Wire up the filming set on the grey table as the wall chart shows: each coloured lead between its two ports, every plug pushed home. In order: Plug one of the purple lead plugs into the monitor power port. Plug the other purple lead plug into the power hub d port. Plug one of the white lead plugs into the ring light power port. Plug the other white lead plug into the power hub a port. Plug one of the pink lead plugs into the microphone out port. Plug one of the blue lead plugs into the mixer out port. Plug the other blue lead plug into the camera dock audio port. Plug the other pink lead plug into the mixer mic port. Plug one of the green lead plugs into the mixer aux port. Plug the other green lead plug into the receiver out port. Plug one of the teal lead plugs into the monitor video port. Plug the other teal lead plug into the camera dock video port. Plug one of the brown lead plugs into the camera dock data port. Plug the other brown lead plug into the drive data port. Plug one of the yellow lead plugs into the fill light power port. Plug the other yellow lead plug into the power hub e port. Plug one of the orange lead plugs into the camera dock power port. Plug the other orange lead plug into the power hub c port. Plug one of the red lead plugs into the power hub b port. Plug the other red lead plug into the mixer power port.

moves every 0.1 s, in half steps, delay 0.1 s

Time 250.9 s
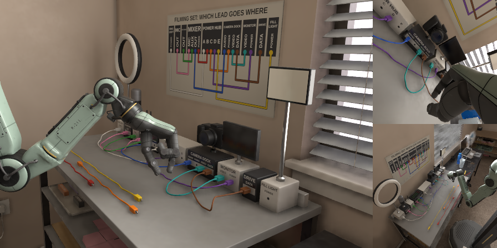C512 R488579472521592466591494541006t519539649i521574651m508552590r487549580e385583465

R447496502485472489500
R446496500487474490500
R448496499490478491500
R452496499493486494500
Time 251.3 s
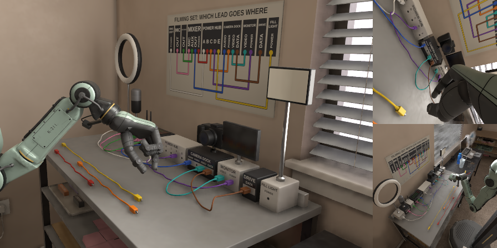C512 R475578472538584462578493562006t519539649i521574651m508552590r487549580e366585463

R460496501
R477498501
hold
hold
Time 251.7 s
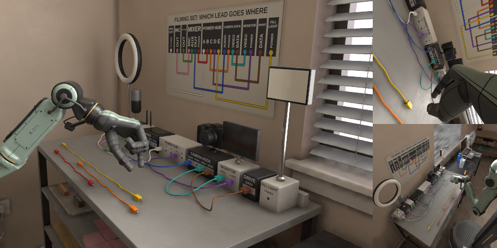C512 R468577472542583462575493566006t519539649i521574651m508552590r487549580e360585462

hold
hold
R500510500e502512499
R500526500e500528500
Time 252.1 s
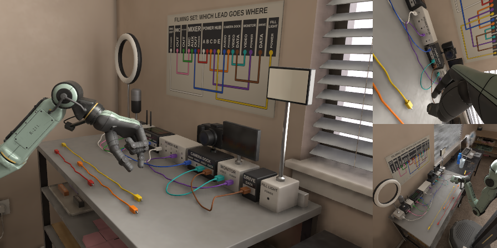C512 R469577472541583462575493565006t519539649i521574651m508552590r487549580e360585462

R500540500e500538500
R500540500e500542500
R500534500e503538501
R500518500e503522501
